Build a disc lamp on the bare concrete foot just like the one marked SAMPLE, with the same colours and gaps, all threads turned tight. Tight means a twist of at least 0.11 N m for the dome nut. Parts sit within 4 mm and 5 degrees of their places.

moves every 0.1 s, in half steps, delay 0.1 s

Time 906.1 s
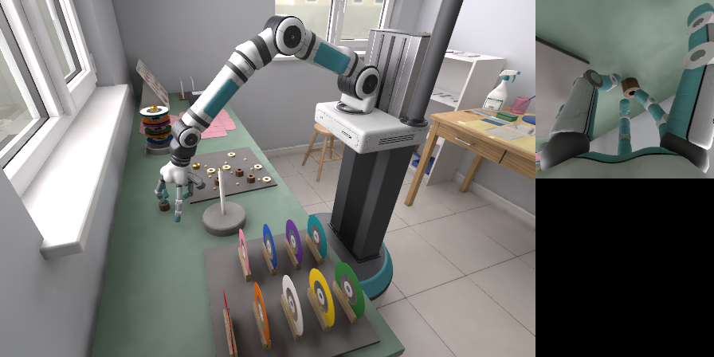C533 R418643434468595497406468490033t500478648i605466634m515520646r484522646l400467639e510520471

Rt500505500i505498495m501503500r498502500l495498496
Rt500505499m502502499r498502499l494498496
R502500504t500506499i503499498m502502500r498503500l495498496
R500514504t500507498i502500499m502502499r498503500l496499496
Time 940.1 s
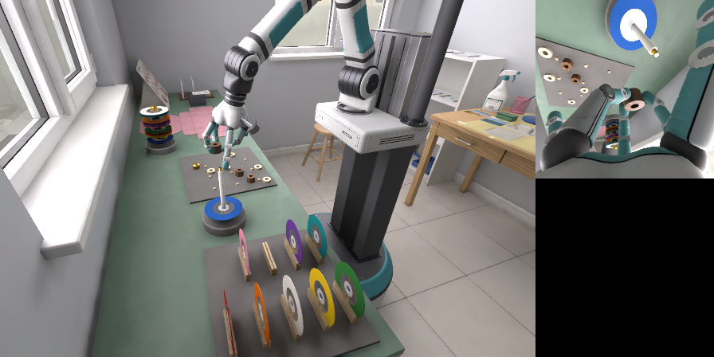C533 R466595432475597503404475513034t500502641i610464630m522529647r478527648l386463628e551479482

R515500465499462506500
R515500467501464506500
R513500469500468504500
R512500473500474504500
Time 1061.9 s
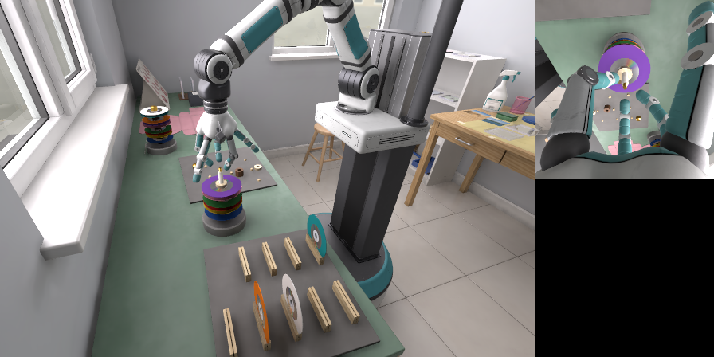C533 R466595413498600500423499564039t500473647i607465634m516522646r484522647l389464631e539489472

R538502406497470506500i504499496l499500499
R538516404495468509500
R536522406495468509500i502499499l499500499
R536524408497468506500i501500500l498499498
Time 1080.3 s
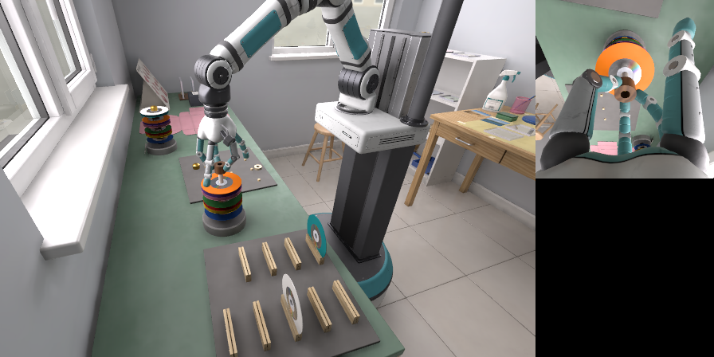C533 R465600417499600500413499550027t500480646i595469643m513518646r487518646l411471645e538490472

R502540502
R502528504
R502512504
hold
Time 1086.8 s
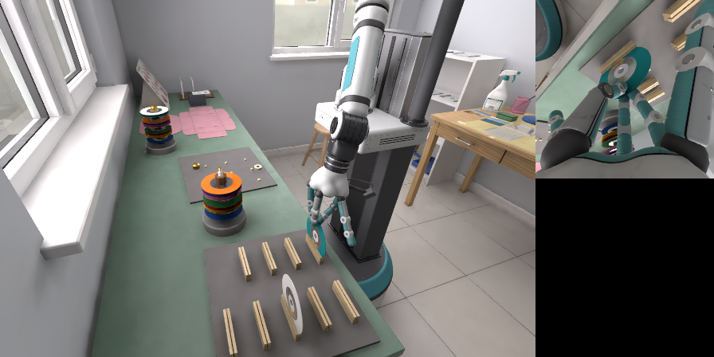C533 R532623385479597484406476476001t500493648i610465632m507507650r494506651l387463629e567485459

R500472502t500513491i495501504m491491489r510489488l506502505
R500446502i493502506r510489490l506502505
R500424502t500510494i494502505m492490492l506502505
R500410502498502498500i494502504l506502505
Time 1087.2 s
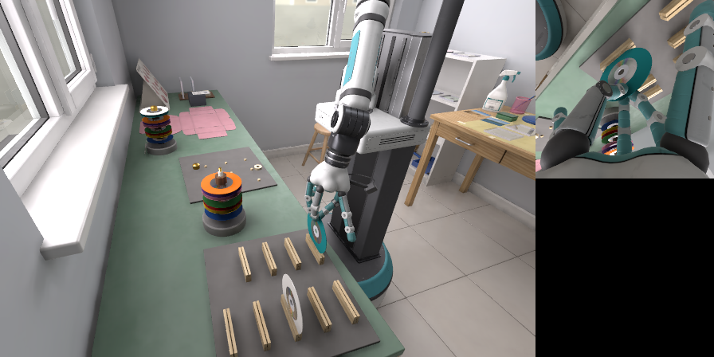C533 R532617385479596484406476476000t500495645i606465635m506507647r494506648l393465634e568483463

R494398505496506498500l506502504
R485396507492510499500i497501502l505502504
R471416511486518497500i495502503r509488491l504501503
R457442516479524494500i495502503l504501502
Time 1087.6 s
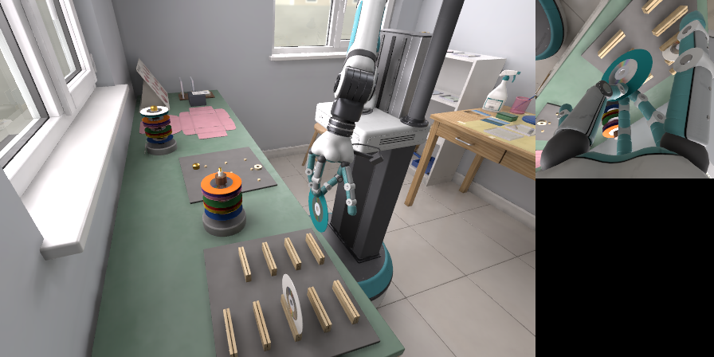C533 R531599386479596482405476479000t500494645i600467640m506507647r494506648l400467640e572476476

R451470516477528492500l499500500
R451490518477530490500i496501502l499500499
R453500518477530490500i496501502l502501501
R454500520475528490500
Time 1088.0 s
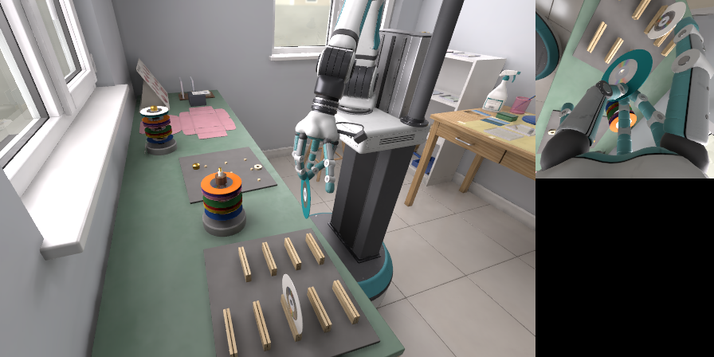C533 R521589388480593470402480503000t500494645i595469643m506507647r494506648l402468641e571474484

R456498522475528488500
R458498524475528486500i498501501l503501502
R460498524477526486500
R462500524477526486500
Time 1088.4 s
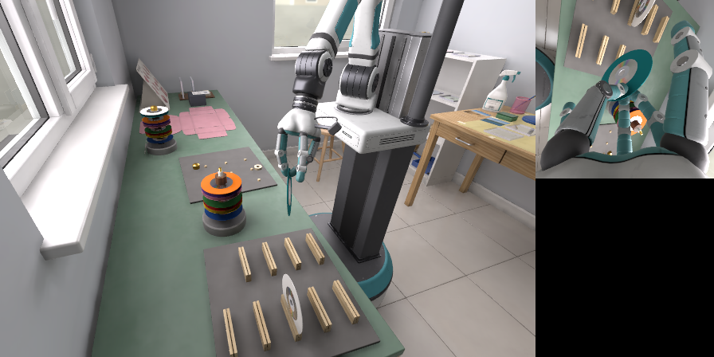C533 R511589392481589458404492527000t500494645i591470644m506507647r494506648l405469643e570473487

R464500525476526484500
R464500527476526484500i498500500m491490492l499500499
R466498527476526482500
R468500529476524480500
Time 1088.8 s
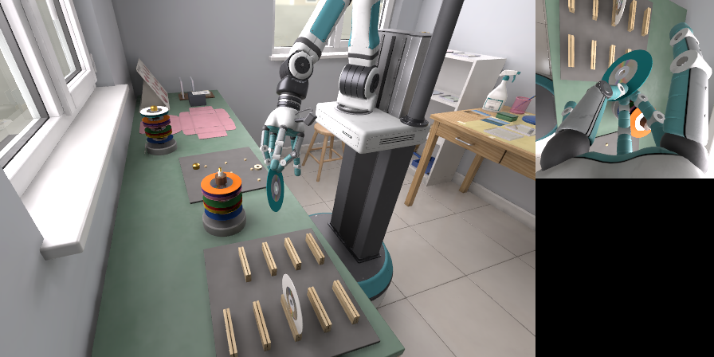C533 R503589397482583447411509545000t500494645i590471645m506507647r494506648l407470644e568473490

R469500531476524480500l502500501
R471500531476524480500
R473498531476524478500
R475498532476522478500
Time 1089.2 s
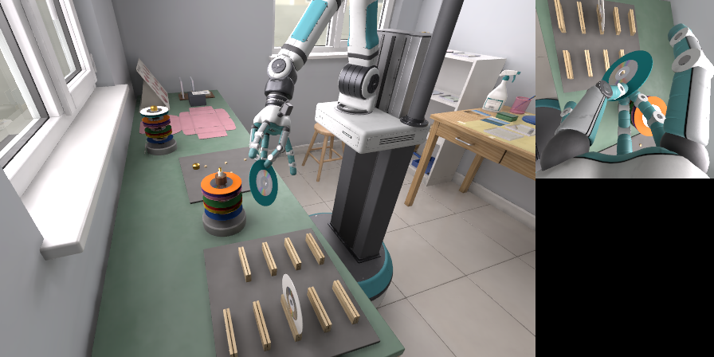C533 R496589403483575436423530556000t500494645i589471645m506507647r494506648l408470644e565473491

R475498534476520476500
R475498534478520476500
R477500534478520476500
R481502536478518474500
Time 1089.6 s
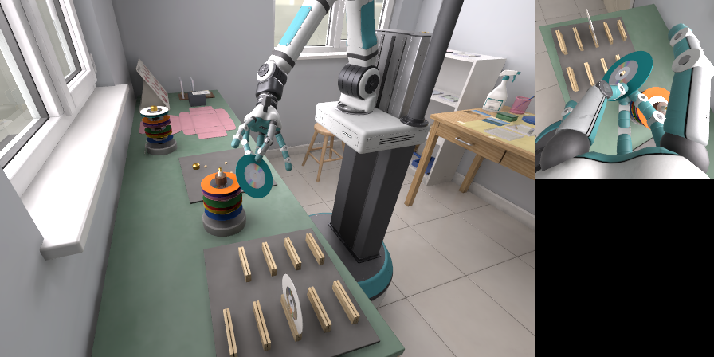C533 R491589409484566426440553560000t500494645i589471645m506507647r494506648l409470644e561474492

R483500538477518472500
R483500540477516472500
R486500541477516472500
R486502541477514472500
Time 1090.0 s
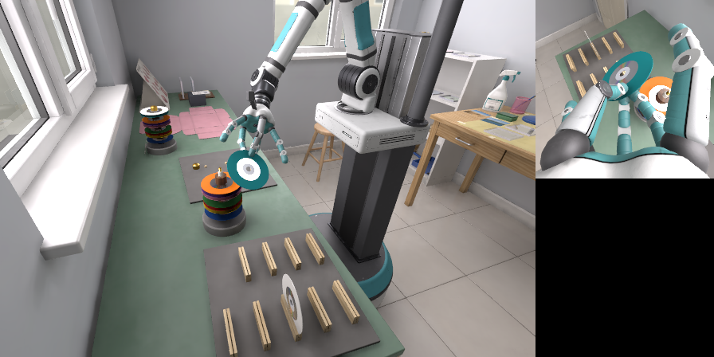C533 R487589416486556418461573556000t500494645i589471645m506507647r494506648l409470645e555475494

R488502543479514472500
R490502543479512472500
R493502539480510474500
R495502535484510475500
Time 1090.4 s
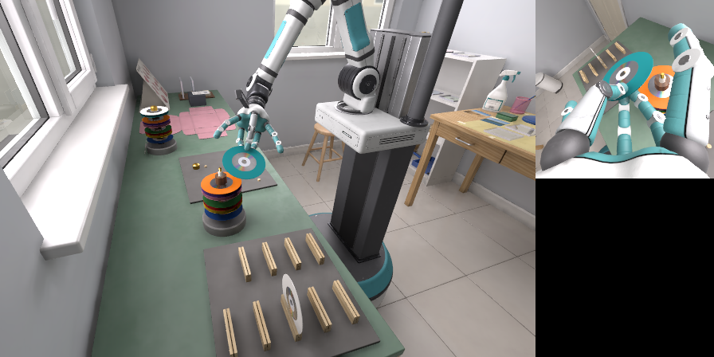C533 R484589425488545412483587547000t500494645i589471645m506507647r494506648l409470645e548478496

R495500531486508479500
R496500524488504483500
R498500518493502489500
R499500512495502492500
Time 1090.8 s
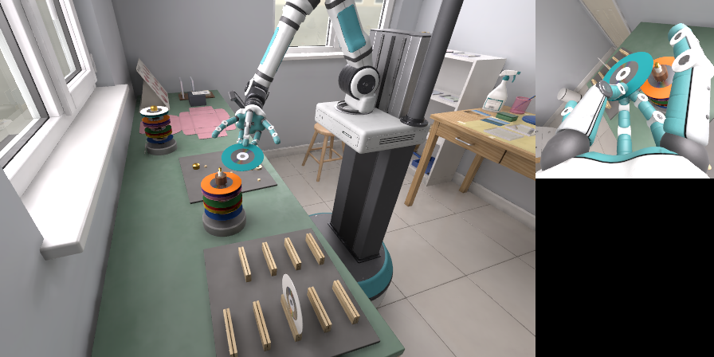C533 R482590431490537408500593537000t500494645i589471645m506507647r494506648l409470645e542480499

hold
hold
R502498502
hold
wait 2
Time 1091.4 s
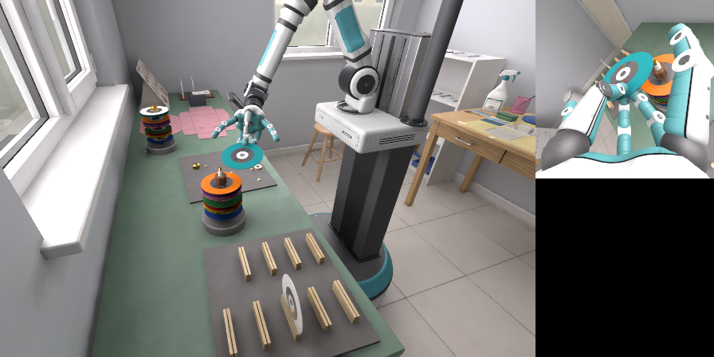C533 R482590432490535407503594535000t500494645i589471645m506507647r494506648l409470645e541481499

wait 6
R474504498
R445510493500498502500
R431518488502496502500
R433520488502496504500
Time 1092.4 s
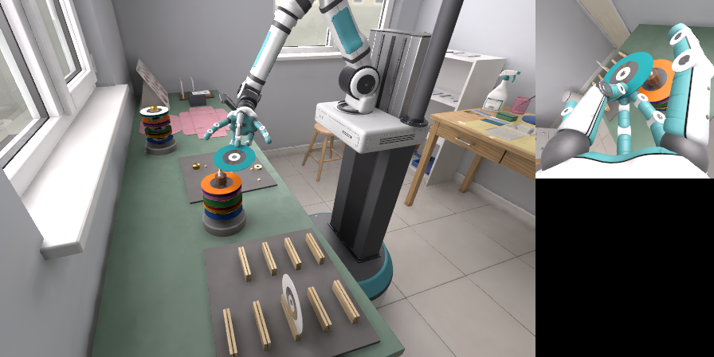C533 R474591431491536407502593536000t500494645i589471645m506507647r494506648l409470645e537483499

R453526494r510489491
R478530498500498502500
R494530501
R500528502
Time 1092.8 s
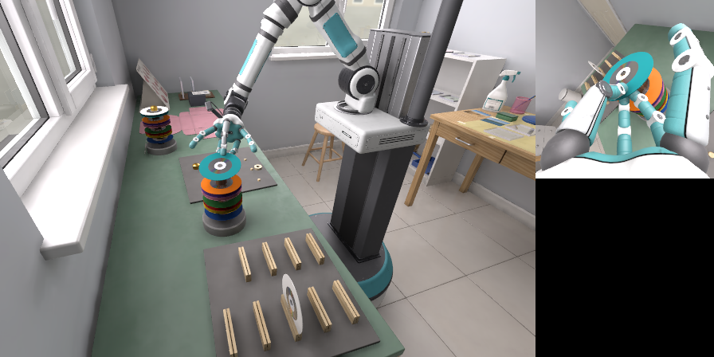C533 R466598429493536407500593536000t500494645i589471645m506507647r494506648l409470645e528490497

R502528502500502500500
R502524502
R502514502
hold
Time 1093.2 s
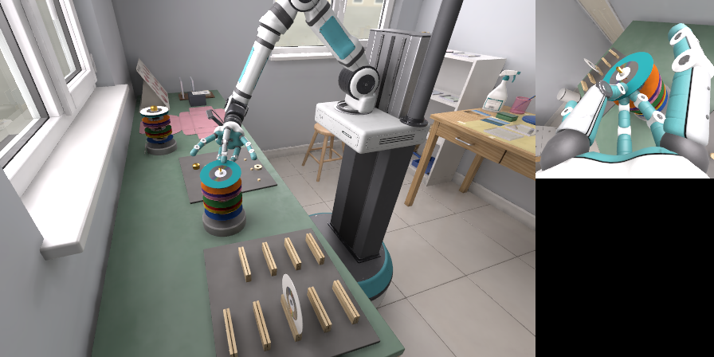C533 R466604429492536407500593536000t500494645i589471645m506507647r494506648l409470645e523493496

hold
Rt500507496m493492494r507492494
R502498500t500503498m498497498r503497498
Rt500499500m500501500r500501500
R502498502
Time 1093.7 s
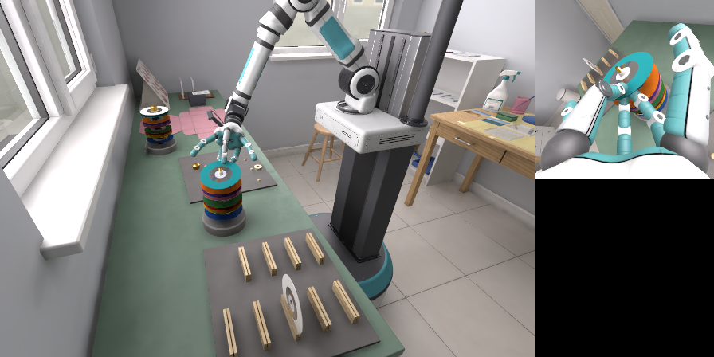C533 R466604429492536407500593537001t500494646i589471645m506507647r494507648l409470645e523493496

R503494516t500499500m500500499r500500499
R505488532t500499500m500500499r500500499
R507478556502500500500t500497500i503499499m501502500r498502499l497499499
R510474571506498501500t500492500i510497495m503505500r497506499l491497495
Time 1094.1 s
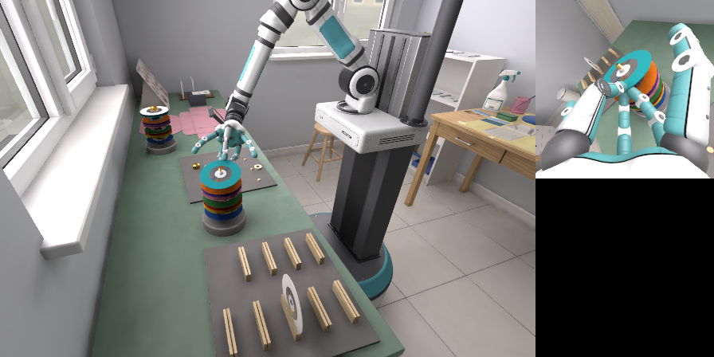C533 R466602434492537407500593537004t500492646i589471645m507509647r493508648l408470644e524493498

R517492579518498502500t500489500i513496493m504507500r496508499l486496491
R525518576530496503500t500488501i513496492m506509500r495509500l488496491
R526534568536496503500t500489501i512496492m506510500r494509500l493498494
R526540564538496503500t500489501i510497492m507510500r493509500l496499497
